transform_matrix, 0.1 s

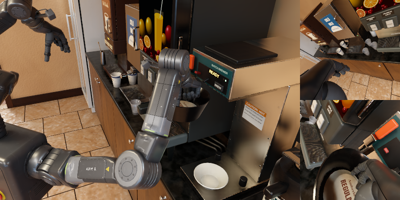R 295 -563 467, 0 -5 -100, 99 -14 1, 65, tips 14 -9 124, 14 97 126, 6 44 74, -10 40 66, -21 39 59. L 299 -44 583, 0 0 -100, -100 0 0, 96, tips 15 12 123, 21 -106 124, 4 -106 125, -13 -107 122, -28 -104 102. Camera -403 -716 887, 81 32 -49, 37 -93 0
right matrix: 0.142 0.990 0.002 0.295 0.989 -0.141 -0.053 -0.563 -0.053 0.009 -0.999 0.467; gripper: 0.065; thumb: 0.014 -0.009 0.124; index: 0.014 0.097 0.126; middle: 0.006 0.044 0.074; ring: -0.010 0.040 0.066; little: -0.021 0.039 0.059
left matrix: 0.000 -1.000 0.001 0.299 -1.000 0.000 0.000 -0.044 0.000 -0.001 -1.000 0.583; gripper: 0.096; thumb: 0.015 0.012 0.123; index: 0.021 -0.106 0.124; middle: 0.004 -0.106 0.125; ring: -0.013 -0.107 0.122; little: -0.028 -0.104 0.102

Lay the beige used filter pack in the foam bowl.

right matrix: 0.147 0.989 -0.006 0.292 0.988 -0.147 -0.052 -0.565 -0.052 0.002 -0.999 0.469; gripper: 0.049; thumb: 0.015 0.002 0.126; index: 0.015 0.087 0.127; middle: 0.006 0.044 0.071; ring: -0.010 0.040 0.063; little: -0.021 0.039 0.057
left matrix: 0.000 -1.000 0.001 0.298 -1.000 0.000 0.000 -0.045 0.000 -0.001 -1.000 0.583
